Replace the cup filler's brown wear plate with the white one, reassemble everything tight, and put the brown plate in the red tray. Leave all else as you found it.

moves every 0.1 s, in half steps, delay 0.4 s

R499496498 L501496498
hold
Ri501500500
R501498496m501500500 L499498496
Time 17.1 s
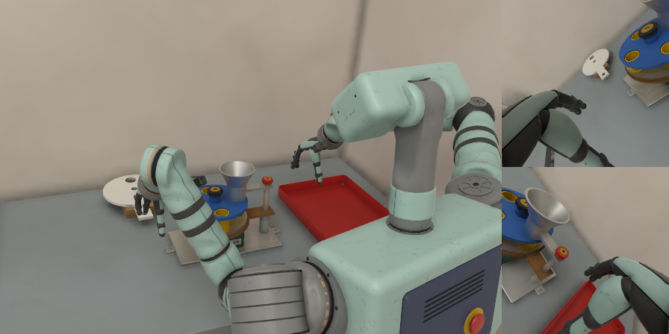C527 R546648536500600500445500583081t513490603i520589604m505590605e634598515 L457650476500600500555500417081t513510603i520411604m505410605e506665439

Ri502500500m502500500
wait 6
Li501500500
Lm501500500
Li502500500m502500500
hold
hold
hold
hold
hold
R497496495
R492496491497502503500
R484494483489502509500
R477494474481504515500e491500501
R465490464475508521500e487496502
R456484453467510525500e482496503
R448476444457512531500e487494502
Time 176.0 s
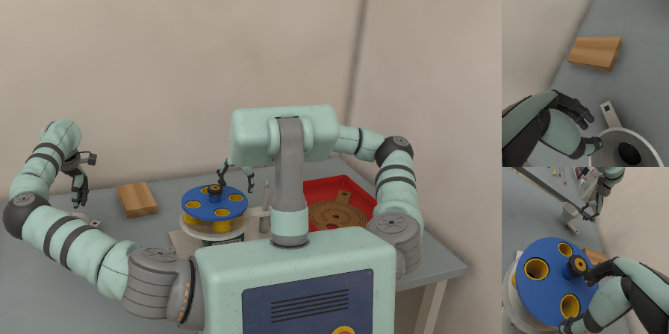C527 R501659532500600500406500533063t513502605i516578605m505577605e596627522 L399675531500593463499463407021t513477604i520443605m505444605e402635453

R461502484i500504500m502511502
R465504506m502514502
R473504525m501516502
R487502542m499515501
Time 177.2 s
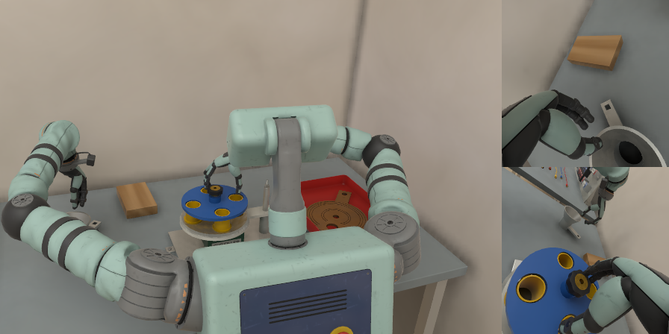C527 R494659532501600500405501532070t513502605i522585604m505585606e589627523 L398675531500593463499463407021t513477604i520443605m505444605e402636453

R501498448i503494500
R486498450i504499500
R476500457i502504500
R466500469i501506500m502507500
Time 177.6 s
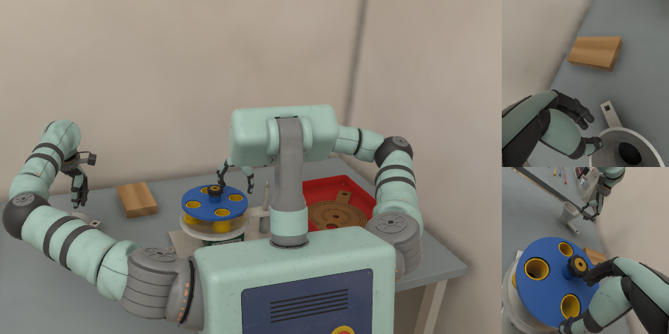C527 R501659532500600500406500533062t513502605i516575605m505577606e596627522 L398675531500593463499463407021t513477604i520443605m505444605e402635453

R461502484i500506500m502511500
R465504506m503514501
R471504527m502516501
R487504544m500518501
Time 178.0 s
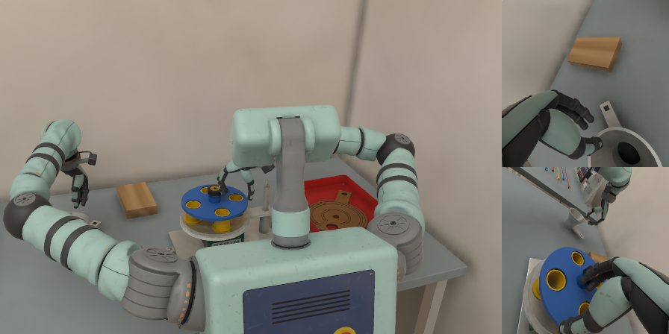C527 R499659522500600501406500533055t513502605i520572605m504567605e593624522 L399675531500593463500463407021t513477604i520443605m505444605e402636453

R503502553m499513500
R518500550m497503500
R529496540m497499500
R539496524i497492501m497493500
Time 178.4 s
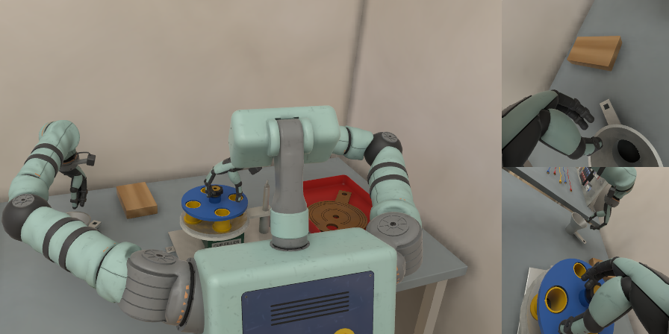C527 R492659521500600500405500531059t513502605i520576605m509573605e587625523 L398675530500593463500463407021t513477604i520443605m505444605e402636453

R541496508i497489502m498492500
R536496490i499486502m499493500
R529496473i501486502
R515496459i502489501
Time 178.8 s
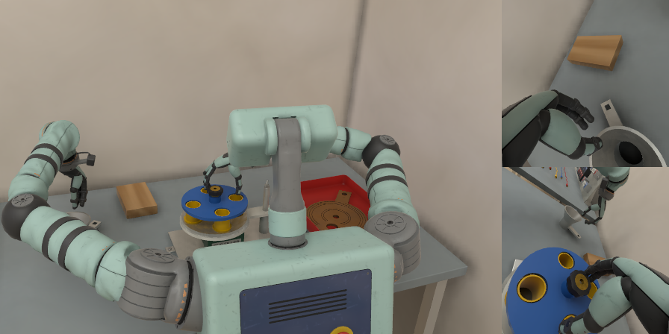C527 R494660532501600500405501532070t513502605i522585604m507585605e589627523 L398675531500593463499463407021t513477604i520443605m505444605e402636453

R501498448i504493500
R486498450
R476500457i502504500
R465500470i500507500m502507501
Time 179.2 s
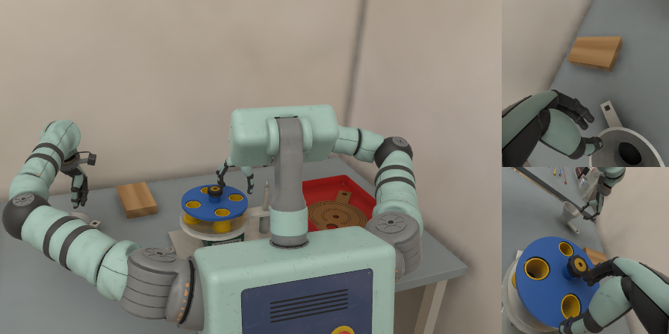C527 R501660532500600500406500533062t513502605i516576605m505577605e596627522 L398675531500593463499463407021t513477604i520443605m505444605e402635453

R460502486m502510502
R465504506m502514502
R473504525m501516502
R487504542m500517501
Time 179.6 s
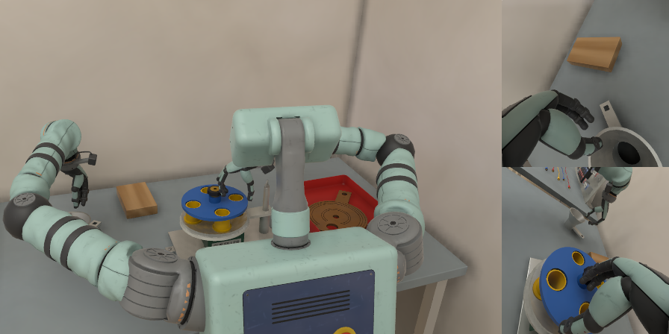C527 R499659521500600501406500533055t513502605i520571606m504568604e593625522 L399675531500593463500463407021t513477604i520443605m505444605e402636453

R501502551m498513500
R508500534m497503499
Rm496498499
R506496500m498493500
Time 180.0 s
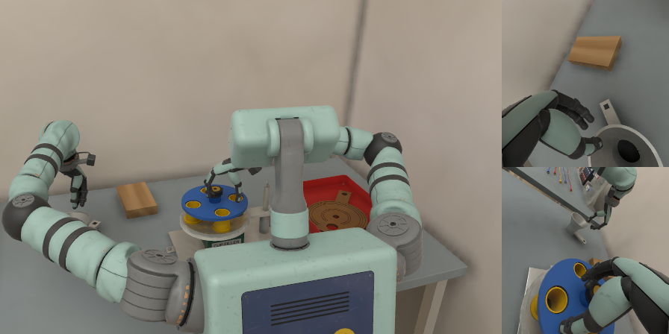C527 R492659522501600500405500531062t513502605i520576605m510578606e587626523 L398675530500593463500463407021t513477604i520443605m505444605e402636453

Ri498493501m499492500
R508496502i498492501m500491501
R514496515i498492501m500491500
R525498527i497491501m500490500
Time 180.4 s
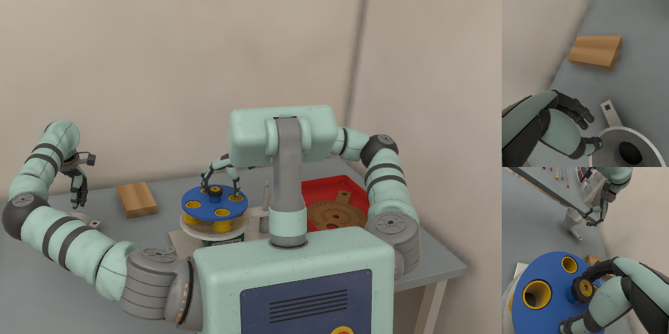C527 R492660528501600500405501532068t513502605i522581605m506585605e587627523 L398675531500593463499463407021t513477604i520443605m505444605e402636453

R534498525i497489501m500491500
R537496516i498486501m500494500
R535496500i500485501m500501500
R529498486i500486501m500503500
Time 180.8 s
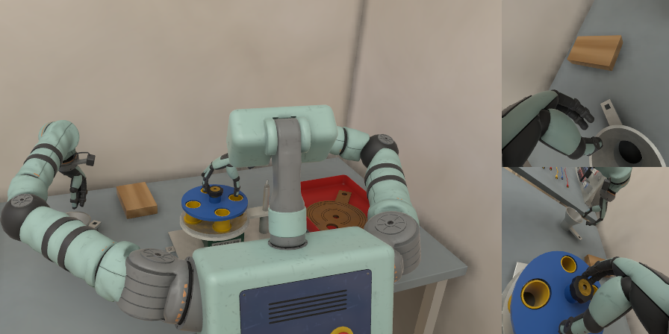C527 R492660530501600500405501532067t513502605i521582605m505581605e588627523 L398675531500593463499463407021t513477604i520443605m505444605e402636453

R520498475i501491500m500504500
R517496472i501495500
R522496484i502502500
R525498501i502507500
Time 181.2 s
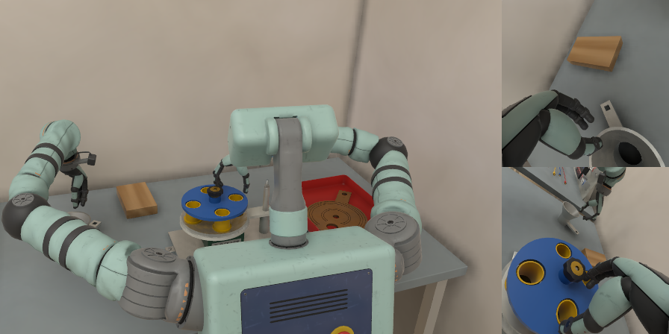C527 R499660534500600500405500533059t513502605i517576605m505572605e594628523 L398675531500593463499463407021t513477604i520443605m505444605e402635453

R509498524i502508500
R487498542i501506500
R466498536
R452498514
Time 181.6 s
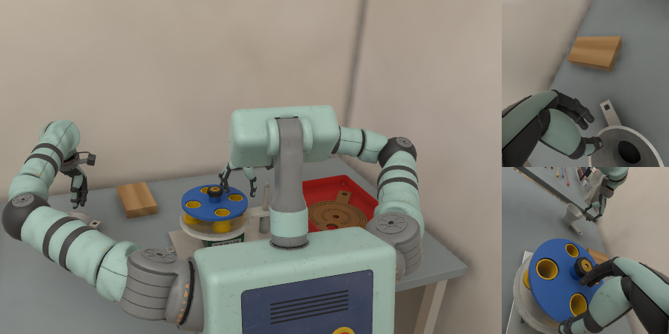C527 R503660529501600500405500532057t513502605i518568605m505576605e598627521 L398675530500593463499463407021t513477604i520443605m505444605e402636453

R446496485i500501500
R446496465t500503500i500498500m500497500
R458498466t500505500i500495500m500495500
R472498475501494502500i500501500
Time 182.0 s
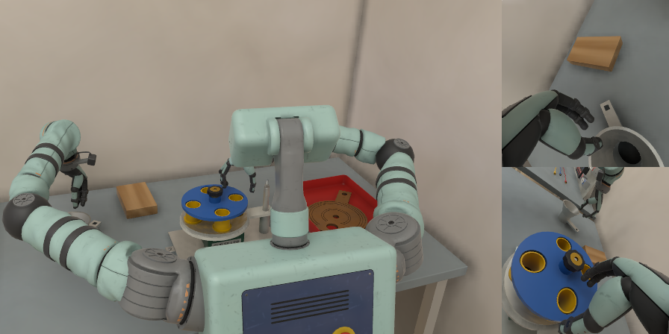C527 R501660536501600500405501532061t513502605i520575605m505576605e595629522 L398675531500593463500463407021t513477604i520443605m505444605e402636453

R490498486499468502500t500505500i500498500m500498500
R499498496500440500500t500501500i500498500m500499500
R502496501499426502500t500505500m500497500
R502496499499424502500t500512499i499494500m500493499
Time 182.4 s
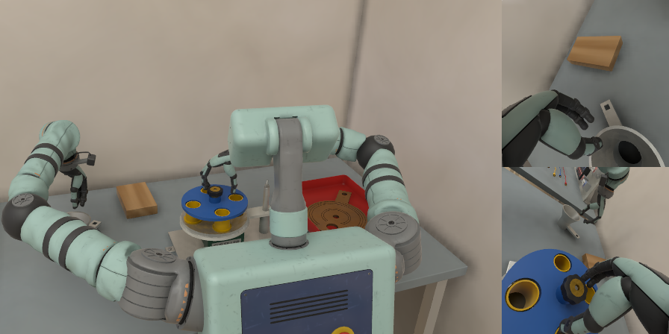C527 R489660532501600500405501532057t513504605i520574605m505574605e584627524 L398675531500593463499463407021t513477604i520443605m505444605e402636453

R502498499500424500500t500499500i500499500m501500500
R503498497500428500500m500502500
R503498497500454500500
hold
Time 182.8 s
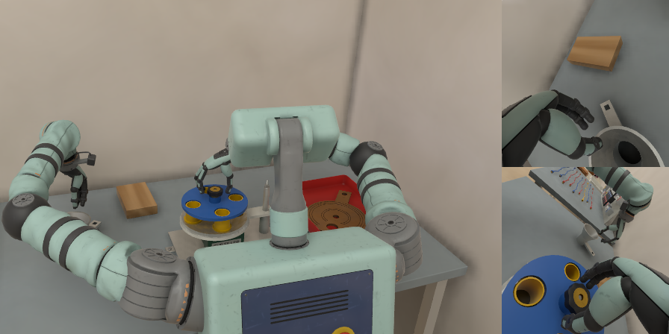C527 R487660530501600500400501494051t513508605i520572605m505571605e581633525 L398675531500593463499463407021t513477604i520443605m505444605e402636453

R502496499
hold
Rt500503500i500497500m500497500
Rt500509500i500492500m500492500
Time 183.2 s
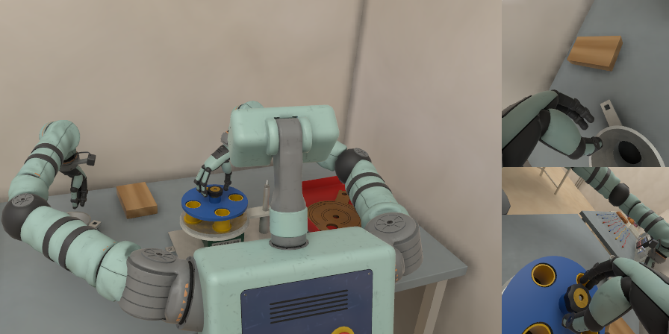C527 R487660530500600500414500449049t513508605i520570605m506570605e573637525 L398675531500593463499463407021t513477604i520443605m505444605e402636453

Rt500512500i500488500m500488500
Rt500501500i500498500m500498500
Rt501514497i499494498m500494498
Rt503533489i498484496m499485495
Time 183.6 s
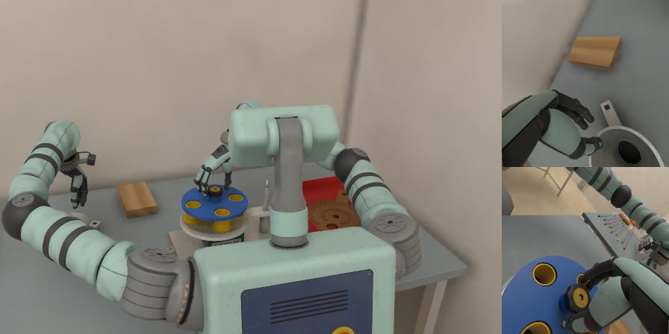C527 R487660530501600500415500448050t513508605i520570605m505570605e572637525 L398675531500593463499463407021t513477604i520443605m505444605e402636453

Rt506548476i497475492m499477490
Rm499477490
R502496499499504502500t505547474i497473491m500474489
R502496499500524500500
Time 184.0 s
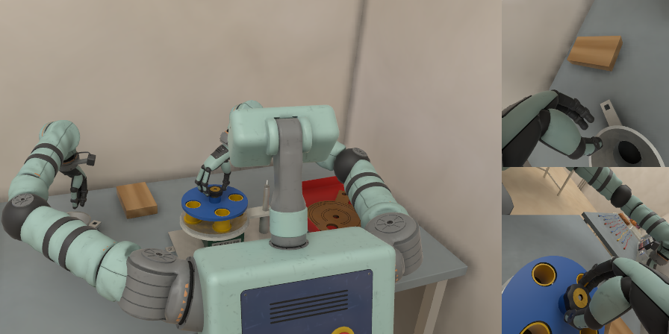C527 R487660530501600500415501448036t513515604i520563605m505563605e572637525 L398675531500593463499463407021t513477604i520443605m505444605e402636453

R502496499500544500500t505545476i498474491m498475490
R503496497502552501500t505542480i497478493m494478491
R502496499502556501500t506536486i497483496m495481494
R502496501500556500500t505529491i497486497m499485496
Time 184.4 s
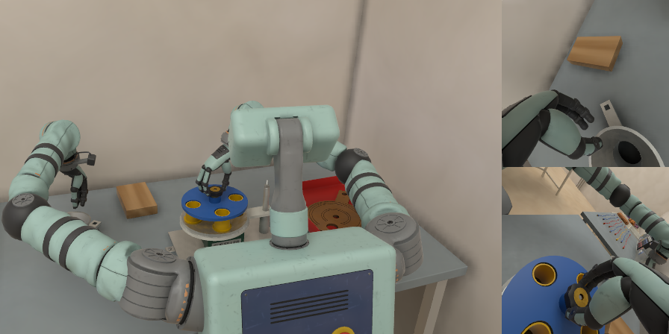C527 R487660530501600500411500455033t513517604i521562605m511563605e574637525 L398675531500593463499463407021t513477604i520443605m505444605e402636453

R502498501499554502500t505525492i498488497m499487496
R502498501499554502500t504522494i498489497m499488496
R502496499500556500500t503519495i498490498m499490497
R502496499500556500500t502521495i498489498m499489497
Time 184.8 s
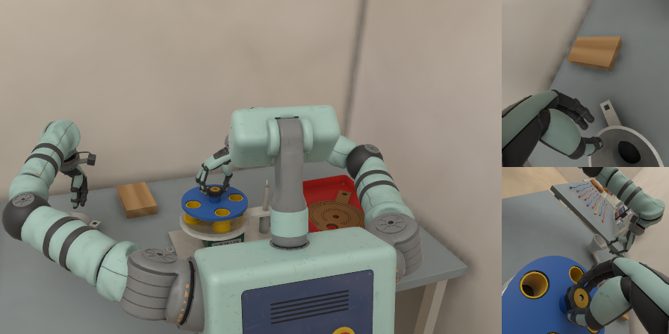C527 R487660530501600500401501489033t512517604i521562605m506563605e579634525 L398675531500593463499463407021t513477604i520443605m505444605e402636453

R502496499500552500500t503531490i498484497m499484495
R502496499500532500500t504539484i498480494m499481492
Rt504541482i497479494m499480492
Rt504540483i497480494
